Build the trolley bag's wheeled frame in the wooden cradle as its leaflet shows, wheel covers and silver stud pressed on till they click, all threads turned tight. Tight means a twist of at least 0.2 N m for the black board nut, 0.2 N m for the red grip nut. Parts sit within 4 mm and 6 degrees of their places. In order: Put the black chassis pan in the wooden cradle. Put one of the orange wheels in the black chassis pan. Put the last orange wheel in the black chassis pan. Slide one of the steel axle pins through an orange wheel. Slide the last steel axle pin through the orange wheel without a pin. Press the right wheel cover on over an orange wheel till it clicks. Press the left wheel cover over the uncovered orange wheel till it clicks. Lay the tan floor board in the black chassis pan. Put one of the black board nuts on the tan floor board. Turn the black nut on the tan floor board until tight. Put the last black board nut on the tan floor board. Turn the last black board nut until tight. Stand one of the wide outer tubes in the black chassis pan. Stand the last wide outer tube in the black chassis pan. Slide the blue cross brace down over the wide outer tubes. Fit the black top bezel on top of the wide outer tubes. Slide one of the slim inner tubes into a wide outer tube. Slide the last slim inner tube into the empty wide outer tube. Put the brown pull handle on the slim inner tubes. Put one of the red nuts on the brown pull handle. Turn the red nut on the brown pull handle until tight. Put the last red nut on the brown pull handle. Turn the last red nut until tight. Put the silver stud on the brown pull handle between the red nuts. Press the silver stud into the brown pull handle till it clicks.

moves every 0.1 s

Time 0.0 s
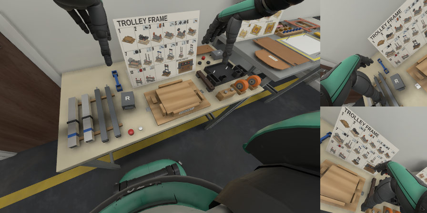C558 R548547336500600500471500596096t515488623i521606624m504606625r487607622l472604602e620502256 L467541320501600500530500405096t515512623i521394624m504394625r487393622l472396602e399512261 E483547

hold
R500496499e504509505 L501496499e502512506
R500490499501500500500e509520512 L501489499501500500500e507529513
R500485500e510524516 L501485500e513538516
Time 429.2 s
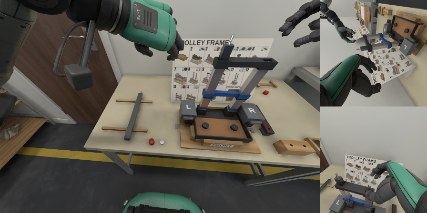C549 R578521322444581520514486598044t515517624i524576625m506576625r490540566l479539559e628529219 L497532325505566575400498508037t515479624i524427625m506427625r490460566l479461559e401543284 E505535

L463536524482499501500
L463537524482499501500
L463537524482499501500
L463537525482499502500
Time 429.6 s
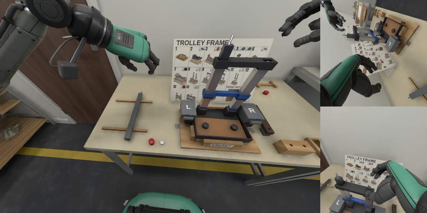C549 R578521322444581520514486598044t515517624i524576625m506576625r490540566l479539559e628529219 L482548334504582556400499508037t515479624i524427625m506427625r490460566l479461559e393548276 E505535

L463536525482499502500
L463537524482500502500
L463537524482500501500
L463537525482499502500
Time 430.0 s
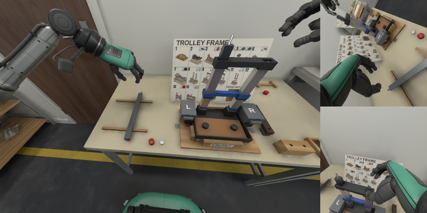C549 R578521322444581520515486598044t515517624i524576625m506576625r490540566l479539559e628529219 L467563343502594534400500508037t515479624i524427625m506427625r490460566l479461559e392551275 E505535

L464537525482499502500
L464537525482499502500
L464536525483499502500
L465534524484499502500
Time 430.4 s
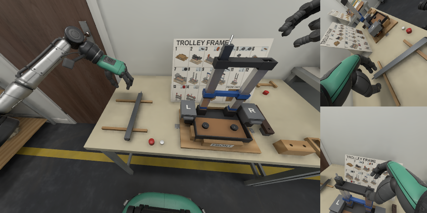C549 R578521322445581520515486598044t515517624i524576625m506576625r490540566l479539559e628529219 L452579352501600509400500507037t515479624i524427625m506427625r490460566l479461559e398553279 E505535

L471528520487500502500
L479521514490500502500
L489511508
hold
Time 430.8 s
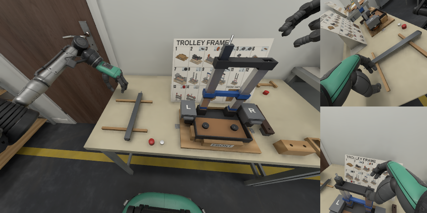C549 R578521322445581520515486598044t515517624i524576625m506576625r490540566l479539559e628529219 L443588357500600494400500507037t515479624i524427625m506427625r490460566l479461559e406553285 E505535

hold
L500499499500500500500
hold
hold
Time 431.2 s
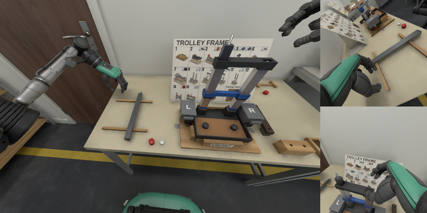C549 R578521322444581520514486598044t515517624i524576625m506576625r490540566l479539559e628529219 L443588357499600494400500507037t515479624i524427625m506427625r490460566l479461559e406553285 E505535

B501496500
L500499500 B506485500
B512469500
B516457500
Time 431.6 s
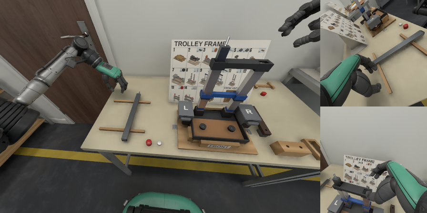C549 R578520322445581520514486598044t515517624i524576625m506576625r490540566l479539559e630529220 L443588358500600494400501507037t515479624i524427625m506427625r490460566l479461559e408553286 E505535

B518451501
B517454501
B514463501
B508479500
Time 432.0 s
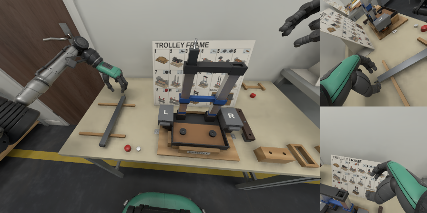C549 R578522322444581520515486598044t515517624i524576625m506576625r490540566l479539559e627529219 L442588357499600494400499507037t515479624i524427625m506427625r490460566l479461559e404552285 E505535

hold
hold
hold
hold
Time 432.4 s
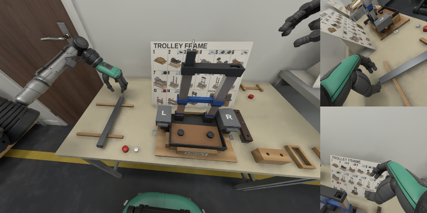C549 R578521322445581520514486598044t515517624i524576625m506576625r490540566l479539559e629529219 L443588357500600494400500507037t515479624i524427625m506427625r490460566l479461559e407553286 E505535

hold
hold
hold
Lt500501500i500501500
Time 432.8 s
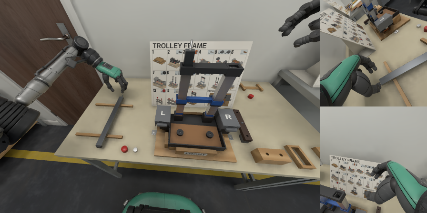C549 R578521322444581520514486598044t515517624i524576625m506576625r490540566l479539559e628529219 L443588357499600494400500507037t515479624i524427625m506427625r490460566l479461559e406553285 E505535

L499500500t500499500m500501500
L499501500t500492499i500504499m500504499r500500499l500500499
L499501500t500499500i500501500m500501500r500500501l500500501
Lt500492499i500505499m500504499r500500499l500500499
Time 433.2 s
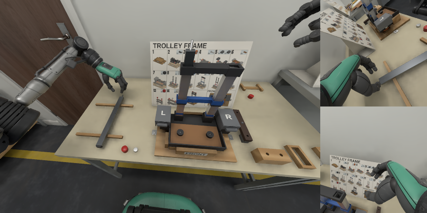C549 R578521322444581520514486598044t515517624i524576625m506576625r490540566l479539559e628529219 L442589357499600494400500507031t515475624i524429625m506430625r490460566l479461559e406553285 E505535

Lt500502501i500499501m500499501r500500501l500500501
hold
Lt500504501
hold
hold
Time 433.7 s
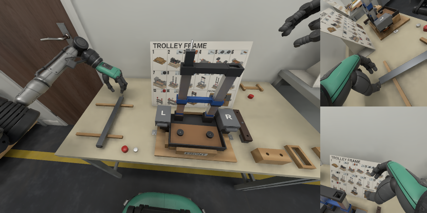C549 R578521322444581520514486598044t515517624i524576625m506576625r490540566l479539559e628529219 L442589357499600494400500507033t515477625i524429626m506429626r490460566l479461560e406553285 E505535

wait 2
L501513498
L502525497
L501530496
L501525497
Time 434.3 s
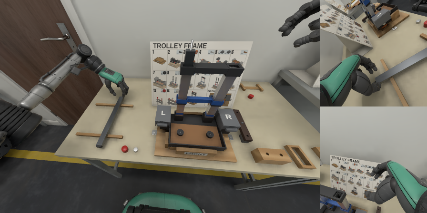C549 R578521322444581520514486598044t515517624i524576625m506576625r490540566l479539559e628529219 L443596357499600494400500507033t515477625i524429626m506429626r490460566l479461560e406556284 E505535

L500521498
L500517498
L500510499
hold
